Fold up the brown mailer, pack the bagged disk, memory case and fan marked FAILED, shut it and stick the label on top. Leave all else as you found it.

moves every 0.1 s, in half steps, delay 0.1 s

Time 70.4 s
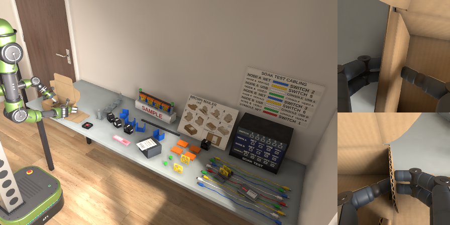C533 R326781684530547583593503465000t500494628i512508630m488508630e285719565 L274784703506595531592507461017t500516625i512483629m488481629e195720631

L491508501502498507500t500487494i500514493m500515493
L492502500498502499500t500490497m500514494
L494498498496504492500t500491498i500512495m500513495
L495496496493506487500t500492498i500511496m500512495
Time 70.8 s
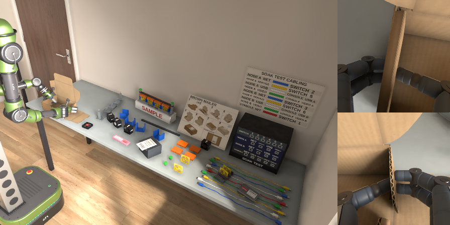C533 R326781684530547583593503465000t500494628i512508630m488508630e285719565 L272785704503595532592510462004t500509623i512488626m488487627e195720631

L496492499491506482500t500492497i500511496m500512495
L496490499490508478500t500490496i500512495m500513495
L498490499489508474500m500513494
L498490499489508474500t500488494i500513494m500513493
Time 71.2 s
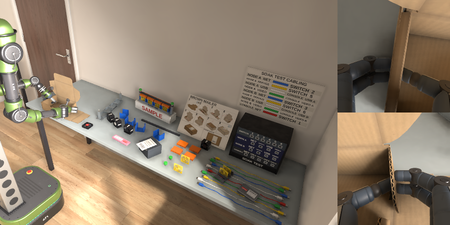C533 R326781684530547583594503465000t500494628i512508630m488508630e285719565 L272784704515595527591498458004t500511627i512490629m488489629e194720630

L498490499489508476500t500487492m500514492
L498492499491506482500
Lt500485491i500514492
hold
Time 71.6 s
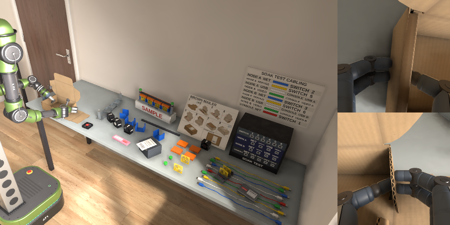C533 R326781684530547583594503465000t500494628i512508630m488508630e285719565 L272783703525594521588487455005t500512628i512490629m488489629e194720629

L500498500
L500498500501500498500
hold
hold
L496496499511504478500t500486491i500512493m500513493
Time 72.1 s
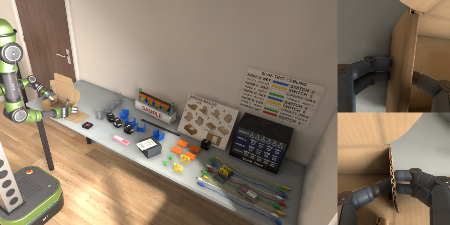C533 R326781684530547583594503465000t500494628i512508630m488508630e285719565 L272783703526594522588486454005t500512629i512490629m488489629e194720629

L494496498524510457500t500490494i500508495m500509495
L493494496533516441500t500497498i500503498m500503498
L493492496539520435500t500500499i500499500m500499501
L495490494539522437500m500499501
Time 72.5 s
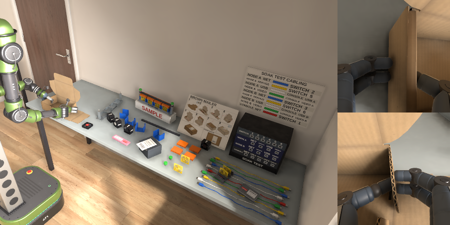C533 R326781684530547583594503465000t500494628i512508630m488508630e285719565 L272782703549581531579473445008t500514630i512489630m488489628e191719622

L495492494537524442500
L497498497533520454500
L498506499527514467500i500502499
L498512499519508479500t500497498m500503500
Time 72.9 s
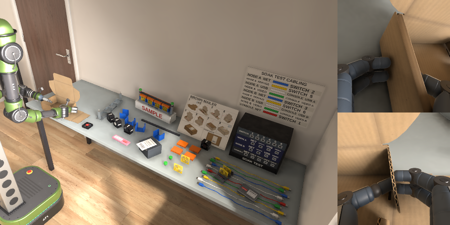C533 R326781684530547583594503465000t500494627i512507630m488509630e285719565 L272781703572559537564464432012t500515630i512487630m488486630e192719621

L499514497t500498499i500501500m500500501
Lt500496498i500502499m500502500
L497518495503504497500t500493496i500504498m500504499
Lt500490494i500507497m500506498
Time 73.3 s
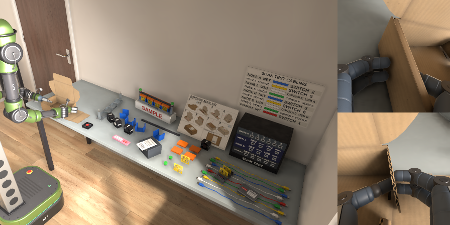C533 R326781684530547583594503465000t500494627i512507630m488509630e285719565 L272781703574556538563464431012t500515629i512487630m488486630e193719622

Lt500489494m500507497
Li500507497
L497516495
Lt500492496i500506498m500505498
Lt500497498i500502499m500502499
L497514495t500501500i500499500m500499500
L497512495t500502500i500498500m500498500
L497510495t500503500i500496500m500496500
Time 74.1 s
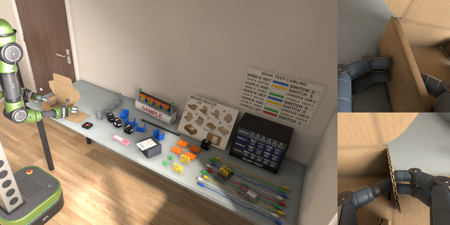C533 R326781684530547583594503465000t500494627i512507630m488509630e285719565 L272781703574556538563464431014t500516629i512486630m488485629e193719622

L497508497t500504499i500495500m500495500
L497502497t500505500i500494501m500496501
L499488496t500504500m500497501
L500470494504502499500t500503501m500498501
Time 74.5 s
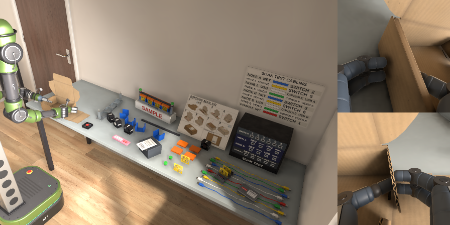C533 R326781684530547583594503465000t500494627i512507629m488509630e285719565 L272781703574556537562464430024t500522629i512481630m488481630e193719622

L502452494500498508500
L505442497493492521500t500500501
L505440497488488532500t500499500
Rt500510493i500492495m500490495 L503440499486484539500
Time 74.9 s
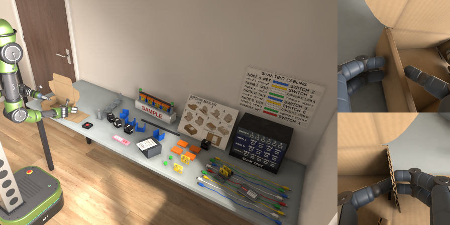C533 R326781684530547583594503465000t500494627i512507630m488509630e285719565 L272775703570560538565467432027t500524630i512479631m488479630e191719619

R495506496t500504498i500497499m500496499 L501440498482482543500
R492504498t500499500i500501500m500501500 L503444497484484545500t500495500i500504500m500504500
R492500500t500498500i500502500m500502500 L523454486491504548500i500505500m500505500
R492492500t500500499i500500499m500500499 L546466475499530550500t500495500i500505500m500505500
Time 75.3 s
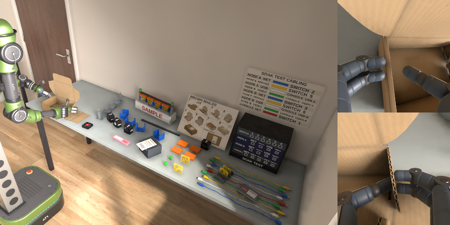C533 R326781684530547583594503465000t500492628i512509630m488510631e284719565 L273765702549579536577480440021t500520630i512482631m488482631e188718618

R494480500510500495500t500499500i500501500m500501500 L566478464502554553500t500499500i500501500m500501500
R496464501t500496500i500504500m500504500 L574488458503566556500t500494497i500504498m500504498
R500444500t500485500i500514500m500514499 L574506458505572556500t500497500i500502500m500502500
R503432490500500500500t500493501i500505500m500505500 L565528460505572556500t500495498i500504499m500503499
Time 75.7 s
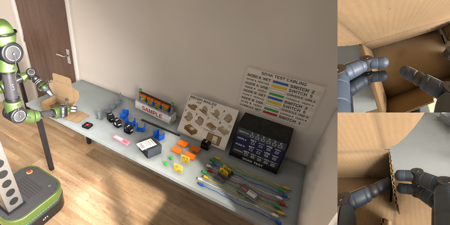C533 R325778684531544585594502465005t500489628i512511630m488512631e284719564 L282763697536590526562499421014t500516628i512485630m488485630e193720629

R504436459485500508500t500489501i500510500m500509500 L547550471504560547500t500500501i500500501m500500501
R510448430467500519500t500488501i500512500m500510500 L529568482501546536500t500501501m500500501
R535470417447500529500i500511501m500510500 L514576490500528521500
R563488419431502539500 L504576495
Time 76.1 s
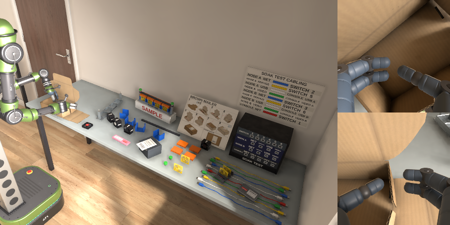C533 R326769678528552581594504465033t500474629i512524630m488524630e280718559 L289771692520596520533513406012t500514629i512486631m488486631e205719641

R591502432421502544500 L499572497
R604510443416504547500 L500566500
R611516447414502548500i500501500 L500558500
R606526449414502546500 L499548497
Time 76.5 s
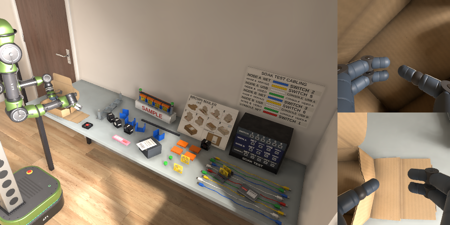C533 R338770668512584553592512462042t500470629i512528631m488529631e284719568 L289782692518597519529513405012t500515629i512486631m488486631e208718643

R578546451419502544500 L499542497
R543562457429502539500 L497538497
R516554469450500526500 L496528499
hold
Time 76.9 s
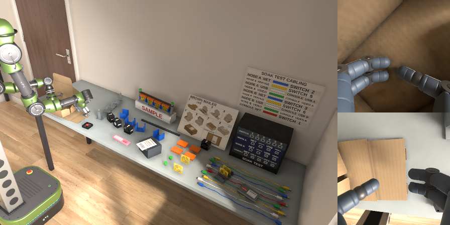C533 R349779659488599512588516455042t500470629i512529631m488529631e306718588 L290787692518596519528513405010t500513627i512486631m488485630e209718643

R499514496 Lt500503503i500501500m500500501
L494524500t500501502i500502499m500502501
Lt500498501i500504498m500504500
Lt500495499i500506497m500506499
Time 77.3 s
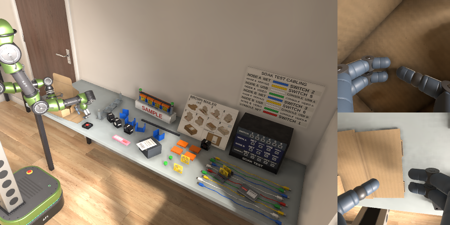C533 R349781658486599507588516454042t500470629i512529631m488529631e308717590 L290788692518596519528513405008t500512625i512488630m488485628e209718643

Li500506497m500506499
Li500503499m500505501
Lt500502503i500500501m500503503
R498496499 Lt500504504i500497501m500501504
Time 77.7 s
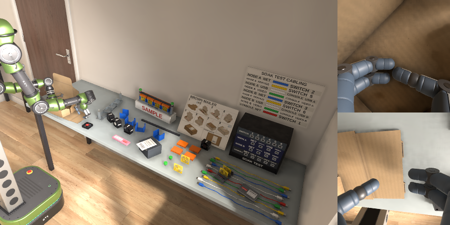C533 R349781658486599507588515454042t500470629i512529631m488529631e308717590 L290788693518597519528514405000t500507623i512492628m488488625e209718644

Li500497501
Lt500506505i500497501m500500504
Li500497501m500499505
hold
Lt500507506
Li500499501
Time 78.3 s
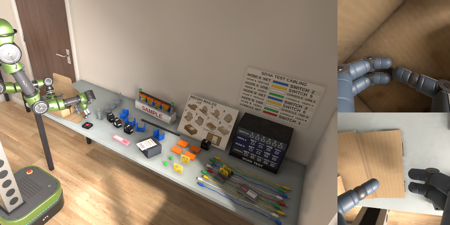C533 R349780658486599507588515454042t500470629i512529631m488529631e307717590 L290788693518596519528514405002t500507624i512488630m488488626e209718644

R498508499 Lm500498505
R496524501
R493536502500498500500 Li500499500
R493542502
R491534503
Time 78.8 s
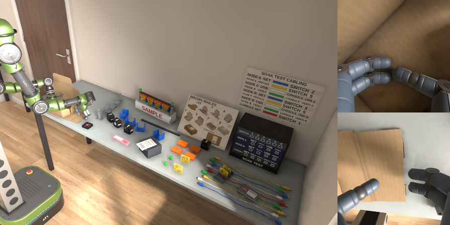C533 R348784658486599507588516455042t500470629i512529631m488529631e308717590 L290788693518596519528514405002t500507624i512487630m488489626e209718644

R487522507
R482510509
R481504509 L498516493t500508506
R481502507
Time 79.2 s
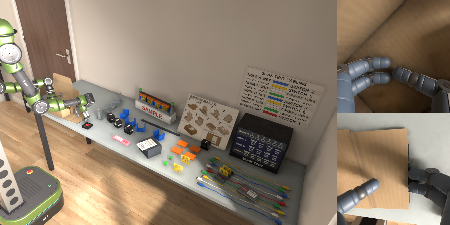C533 R347787659486599507588515455042t500470629i512529630m488529630e308717591 L290788693518596519528514405003t500507624i512486630m488489626e209718644

R486500506 L500516492
R488498505i500498500
R491492503i500496500m500496500
R491484503
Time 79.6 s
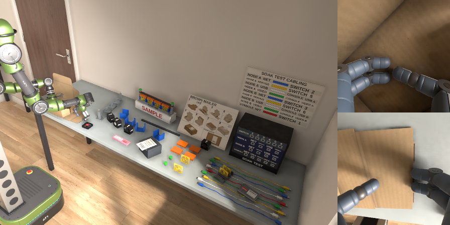C533 R345787660487599507588515455046t500470629i512533631m488533631e307717591 L290788692518597519528514405003t500507624i512486630m488488626e210718644

R489476503i500494499m500493499
R486468504i500492498
R481464507i500491498m500491498
R476462509i500490497m500490497
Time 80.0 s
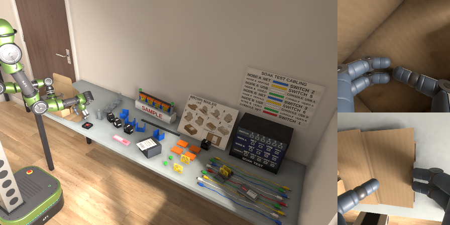C533 R345783660487599507588515455047t500470629i512534632m488534632e306717590 L290788692518597519528514405003t500507624i512486630m488488626e209718644

R471462512i500489497m500489497 Lt500507505
R467466513i500488497m500488497
R464470516i500487496m500487496
R464480514i500487496m500486496
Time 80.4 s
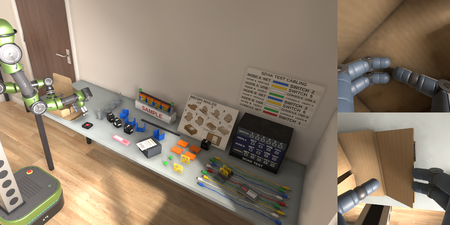C533 R343777662488599507588514455047t500470629i512534631m488534631e305718589 L290788692518597519528514405003t500507624i512486630m488487626e210718644

R471490512i500486497m500486497
Ri500488498
Ri500491500
Ri500495502m500495502
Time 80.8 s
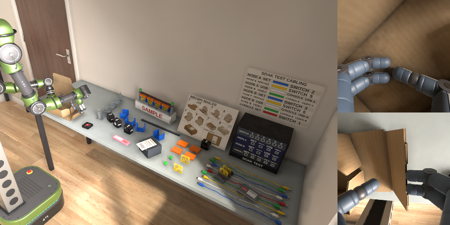C533 R340773663488599507588514455035t500470629i512522626m488522626e303718589 L290788692518596519528514405004t500507624i512486630m488488626e210718644

Ri500499503m500498504 Li500501500
Ri500502505m500501505
Ri500504506m500504506
Ri500506506m500506507
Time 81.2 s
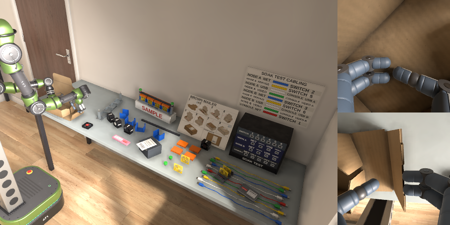C533 R340773663487599507588515455034t500470629i512521626m488521626e303718589 L290788692518596519528514405003t500507624i512487630m488488626e210718644

Ri500507506m500507507
Ri500507506m500506506 Li500499500
Ri500505504m500504505
Ri500501503m500501503
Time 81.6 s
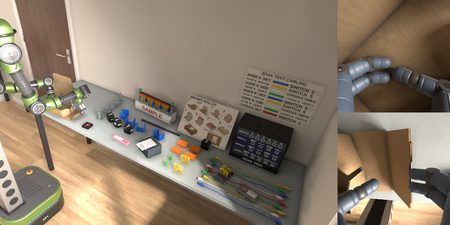C533 R340773663488599507588514455046t500470629i512533632m488533632e303718589 L290788692518596519528514405003t500507624i512487630m488488626e210718644

hold
Ri500494500m500494500
Ri500491498m500491499 Li500501500
R494512500503498505500t500502500i500496501m500496501
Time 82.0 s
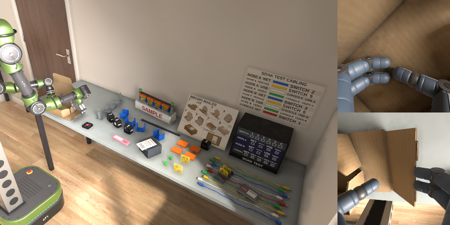C533 R340774663488599507588514455050t500470629i512537634m488537634e303718589 L290788692518597519528514405004t500507624i512486630m488488626e210718644

R518516489505498510500t500502499i500495500m500495500
R547526477508498515500t500504499i500495500m500494500 L495518496
R559548472510500520500
R552568474510500522500i500495498m500495498 L492518498i500499500
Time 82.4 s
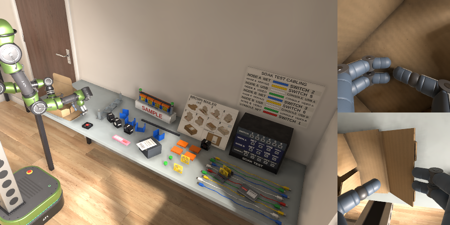C533 R343776661484598509588519456044t500473629i512534634m488533634e305718589 L290788692518596519529513405003t500508624i512487630m488488626e210718644

R528568486t500502499i500497498m500497498
R503552497505500510500t500501501i500500497m500500497
R485528508505500506500i500498498m500498498 Li500501500
R476508511504500508500t500503501i500494499m500494499 Lt500505505m500499504
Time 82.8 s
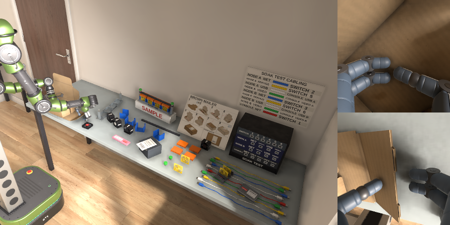C533 R348786659475596513586528457039t500474629i512531631m488530631e311716592 L290788692518597519529513405004t500508624i512486630m488489626e209718644

R476494511505500510500i500495500m500495500 L493518496
R481486509507500513500t500505500i500493500m500493500
R486482506508500515500t500505500i500490500
R487478507507500513500i500492500m500492500
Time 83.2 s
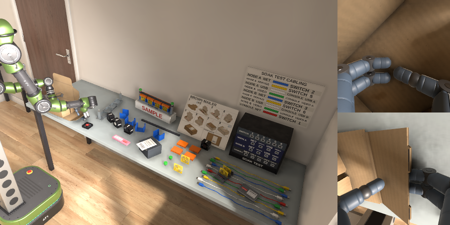C533 R344785661470594515584534458028t500478629i512524631m488524630e311716592 L290788692518596519529513405003t500508624i512488630m488489626e209718644

R486480506t500505500i500489500m500489500 Lt500506505i500499500m500498504
R486484506501500503500t500504500i500495500m500495500
R488490505t500504500i500495500m500495500
Rt500504500m500495500
